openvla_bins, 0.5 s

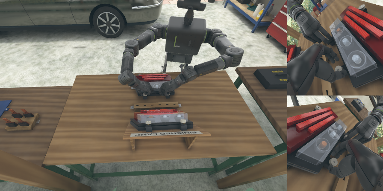R 11 -14 960, 6 62 78, 97 -22 10, 30, tips 15 25 124, 24 70 125, 6 70 125, -10 40 66, -21 40 59. L 154 -16 961, -4 62 78, 100 -1 6, 34, tips 29 -18 125, 24 -66 124, 7 -68 125, -10 -40 66, -21 -39 59. Base. Camera 783, -1 -63 -77

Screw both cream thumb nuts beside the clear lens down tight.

128 130 128 129 128 128 80 128 128 128 128 128 128 128 128 128 128 128 128 128 128 128 143 120 134 127 94 88 76 127 127 127 128 127 129 128 127 129 128 128 128 128 128 128 129 128 128
